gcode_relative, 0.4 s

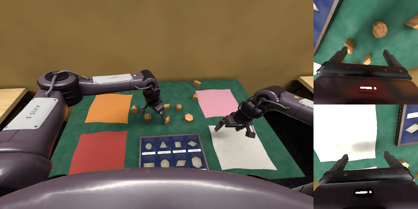R 379 -400 909, 0 0 -100, 0 100 0, 110. L 502 -1 898, 10 -13 -99, 74 67 -1, 110. Base. Head 0 54. Camera 129 -2 1504, 58 0 -82, 0 -100 0

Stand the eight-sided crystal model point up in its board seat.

T2 G91 G1 X-0.9 Y51.5 Z7.4 A5.9 B4.6 C6.5 S110.0
